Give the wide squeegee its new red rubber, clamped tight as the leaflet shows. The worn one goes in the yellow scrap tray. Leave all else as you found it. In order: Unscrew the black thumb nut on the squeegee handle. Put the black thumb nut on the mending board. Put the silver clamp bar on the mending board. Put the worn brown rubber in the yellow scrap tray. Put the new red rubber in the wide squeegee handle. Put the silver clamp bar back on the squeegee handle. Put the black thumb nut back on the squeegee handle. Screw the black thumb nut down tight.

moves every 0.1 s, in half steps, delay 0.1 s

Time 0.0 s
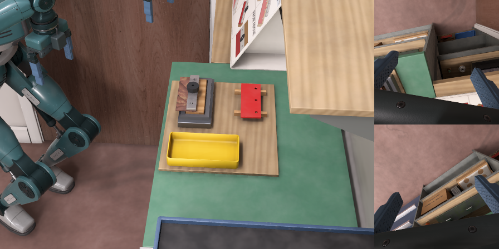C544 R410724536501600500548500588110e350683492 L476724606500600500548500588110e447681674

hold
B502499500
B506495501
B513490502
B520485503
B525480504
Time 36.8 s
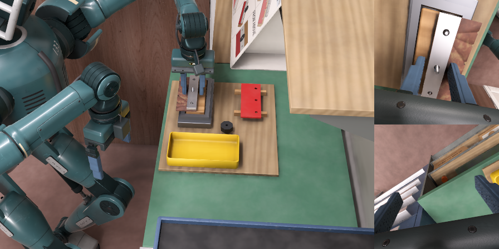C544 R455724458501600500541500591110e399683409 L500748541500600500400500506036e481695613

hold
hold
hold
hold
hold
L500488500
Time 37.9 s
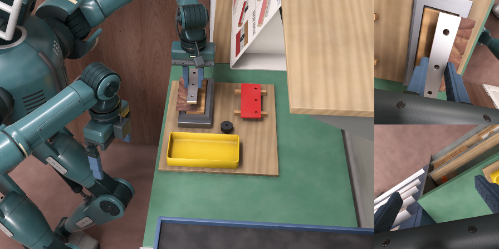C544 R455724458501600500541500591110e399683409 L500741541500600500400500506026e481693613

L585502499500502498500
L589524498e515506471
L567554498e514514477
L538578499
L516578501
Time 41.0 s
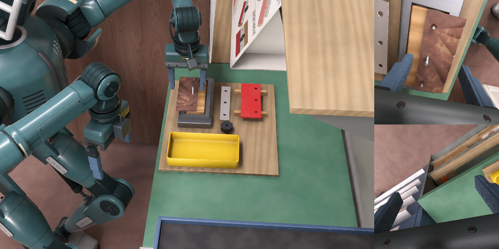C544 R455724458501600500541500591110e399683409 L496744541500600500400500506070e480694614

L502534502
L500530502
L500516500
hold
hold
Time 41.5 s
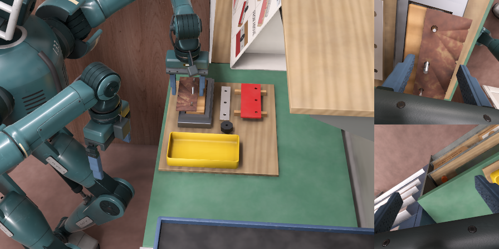C544 R455724458501600500541500591110e399683409 L496750541500600500400500506065e481696614

L500500500500500500460
L500500500500500500460
L500500500500500500460
L500500500500500500490
L500500500500500500490
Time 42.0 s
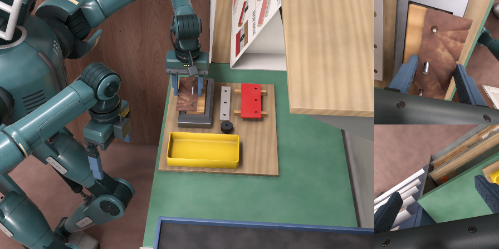C544 R455724458501600500541500591110e399683409 L496750541500600500400500506055e481696614

L500500500500500500490
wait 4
L500484500
L500468500
L500456500
L499454496500496500500
L504460477500478500500e504472475
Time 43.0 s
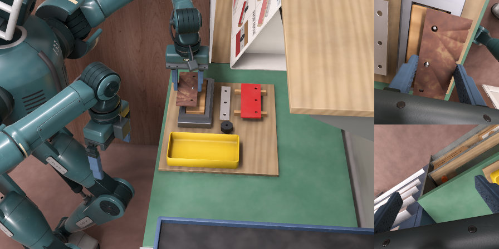C544 R455724458501600500541500591110e399683409 L496744541500600500400500506055e480694614

L510472454500456500500e510464454
L513486435502440500500e517470436
L513498427502432500500e520478427
L515504422500428500500e517480426
L514504420498426498500
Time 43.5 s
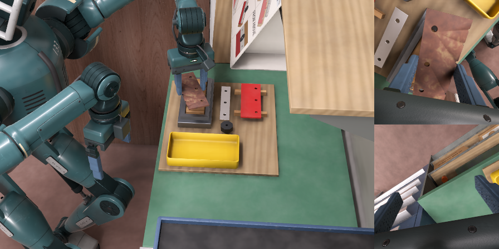C544 R455724458500600500541500591110e399683409 L499738528500600501407500464055e484687601

L515504422500426498500
L515504424500428500500
L515504422500428500500
L515506422500428498500
L514518428500432498500
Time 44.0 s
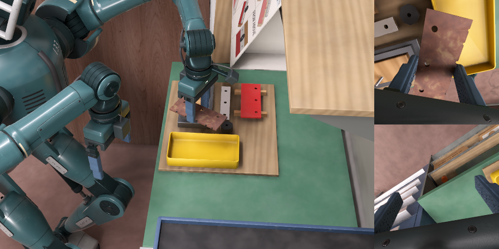C544 R455724458501600500541500591110e399682409 L503739507499600501451500413055e486683579

L511534437498440500500
L509544460498462500500
L503546483500482498500e501512482
L501530496
hold
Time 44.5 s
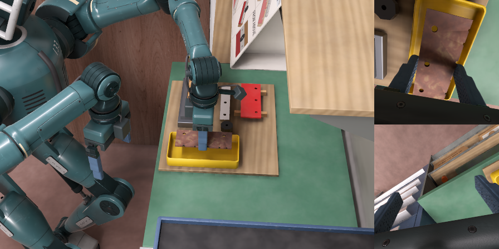C544 R455724458500600500541500591110e399683409 L506748493500600500494500400055e486686565

hold
hold
hold
L498514500500502500500
L498530500500504500500
L498538500
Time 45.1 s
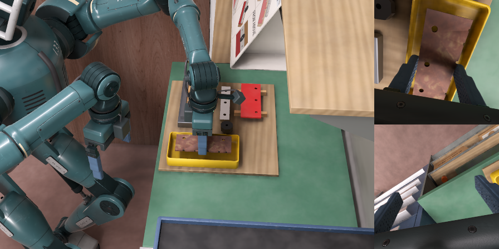C544 R455724458501600500541500591110e399683409 L506751493500600500493500400055e487687565

L498536500
L500526500
L500514500
L500504500
hold
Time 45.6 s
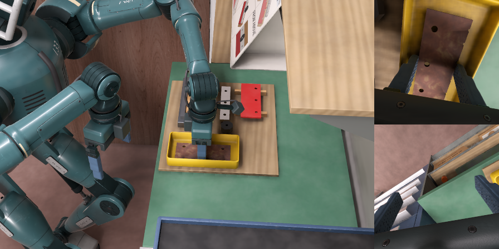C544 R455724458501600500541500591110e399683409 L506758493500600500492500400055e488690564

hold
L500500500500500502510
L500500500500500502506
L500500500500500500500
hold
L500492500
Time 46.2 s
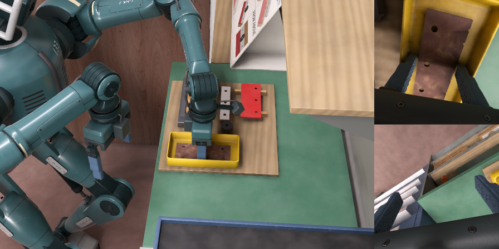C544 R455724458501600500541500591110e399683409 L506758493500600500492500400061e488690564

L500480500
L500464500
L500448500
L511446514500512500500
L527460538500536500500
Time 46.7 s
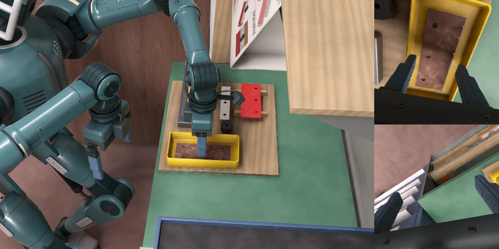C544 R455724458501600500541500591110e399683409 L506749493500600500491500400061e487687565

L543478557500556500500
L551494568500564500500
L553504572500568500510
L553506572500570500500e505514552
L553504570500570500500
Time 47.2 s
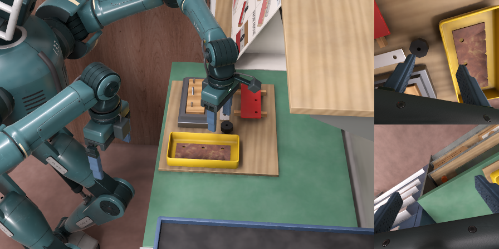C544 R455724458501600500541500591110e399683409 L518745510500600500441500420068e488689578

L553502572500570500500
L553504572500568498500
L553504572500570498500
L553504570502568500500
L550506566502564500500
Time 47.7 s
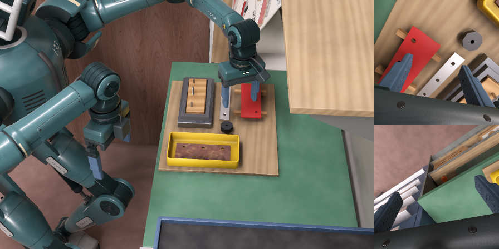C544 R455724458501600500541500591110e399683409 L532746530500600500404500472071e489693590

L540512554500552500500
L526520534500536500500
L513520518500520498500
hold
L500502502
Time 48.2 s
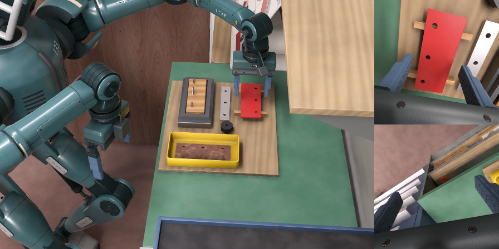C544 R455724458501600500541500591110e399683409 L540750541500600500400500508071e489697595

hold
hold
L500516498500500500494
L502530498
L502528498
L500516500
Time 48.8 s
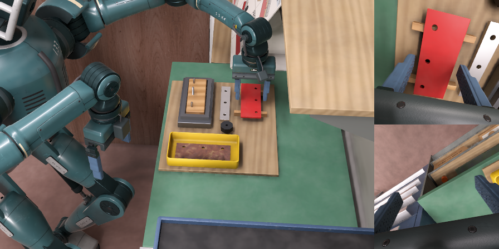C544 R455724458501600500541500591110e399683409 L540754540500600500400500508065e489699596

hold
hold
L500500498500498500460
L500500498500498500460e499490496
L500500500500500500460e500492498
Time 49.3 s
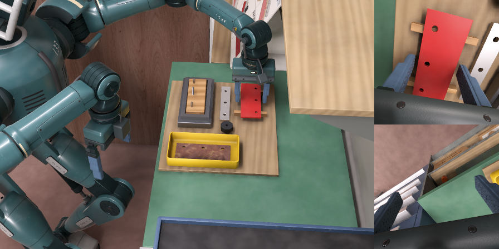C544 R455724458501600500541500591110e399683409 L540756540500600500400500507059e489700596

L500498500500502500460
L500500500500500500490
L500500500500500500490
L500500500500500500490
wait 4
L500476500
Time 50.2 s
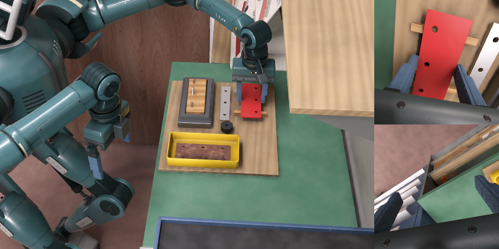C544 R455724458501600500541500591110e399683409 L540756540500600500400500507055e489699595

L496450501
L480430500
L460426501
L431448502
L407478502500500502500
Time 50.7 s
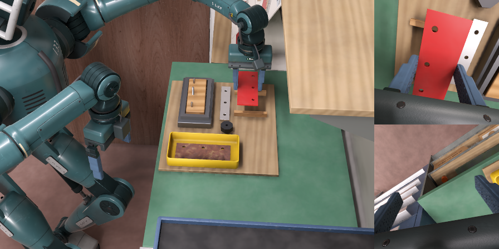C544 R455724458501600500541500591110e399683409 L536742540501600500400501507055e487693598

L397494504500498502500
L395498504e478492547
L395500502e479492540
L399504504e483496531
L421510502501498504500
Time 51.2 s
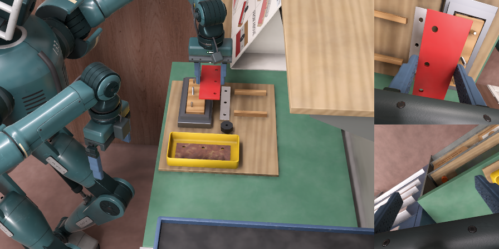C544 R455724458500600500541500591110e399683409 L509739541501600500400501506055e481691610

L447514501
L474510501
hold
hold
hold
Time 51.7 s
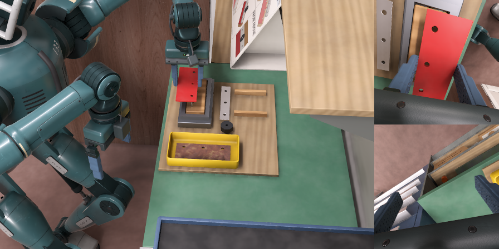C544 R455724458501600500541500591110e399683409 L496741541500600500400500505055e479691614

L500504500
L500508500
L500516500
L500526500
L500530500
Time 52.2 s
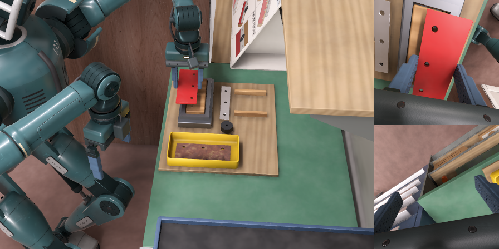C544 R455724458501600500541500591110e399683409 L496744541500600500400500505055e480692614

L500528500
L500522500
L500512500
L500504500
hold
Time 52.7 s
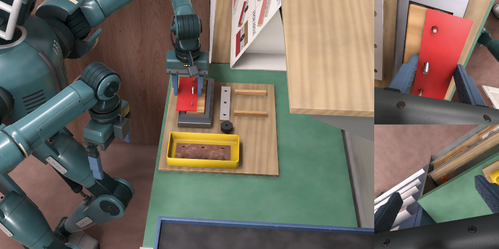C544 R455724458501600500541500591110e399683409 L496750541500600500400500505055e480695614

hold
L500502500500500500510
L500502500500500500508
hold
hold
L500494500
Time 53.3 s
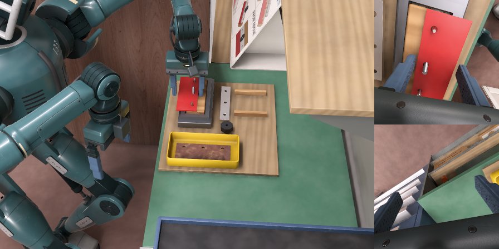C544 R455724458501600500541500591110e399683409 L496750541500600500400500505062e480695614

L500482500
L500466500
L500452500
L520452498e496478491
L557464498500502500500e503482481
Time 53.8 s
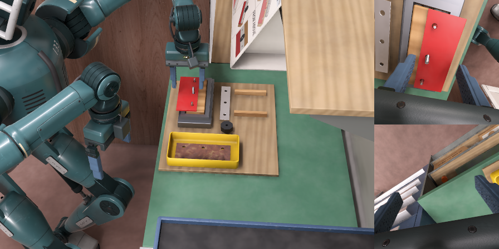C544 R455724458501600500541500591110e399683409 L497742541500600500400500505063e480693614

L584484495500502500480
L595504497500502500500
L587528497
L567554498
L544566498502502498500
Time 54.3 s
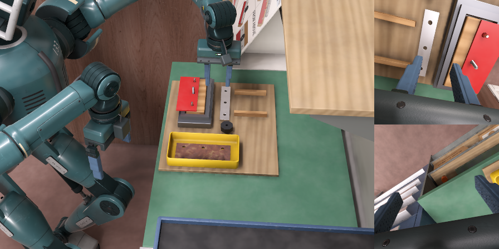C544 R455724458501600500541500591110e399683409 L518742541499600500400499507043e483692607

L520560498
L504540499500500498500
L500518502
hold
hold
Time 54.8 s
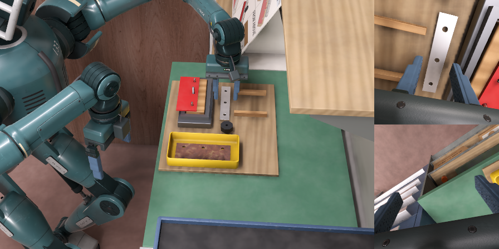C544 R455724458501600500541500591110e399683409 L523753541500600500400500507043e485697605

hold
L498518500500500500493
L498536500e502506500
L500532500
L500514500
hold
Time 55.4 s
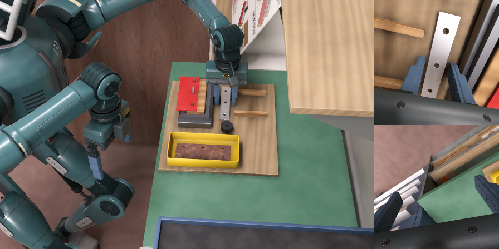C544 R455724458501600500541500591110e399683409 L522758541500600500400500507036e486698606

hold
L500500500500500500465
hold
hold
hold
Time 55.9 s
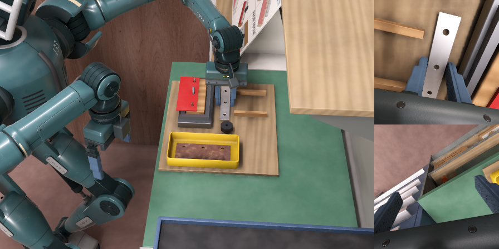C544 R455724458501600500541500591110e399683409 L522759541500600500400500507026e486699606

hold
hold
L500480500
L500458500
L498434498
L490424500
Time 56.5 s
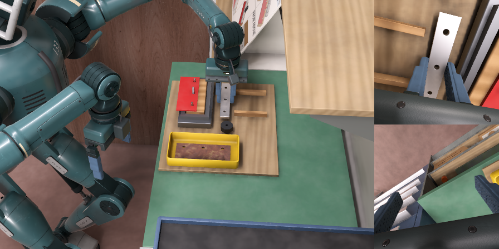C544 R455724458501600500541500591110e399683409 L522754541500600500400500507026e485697606

L464430500
L437450501500498500500
L421474502
L417494503e484490525
L433508502
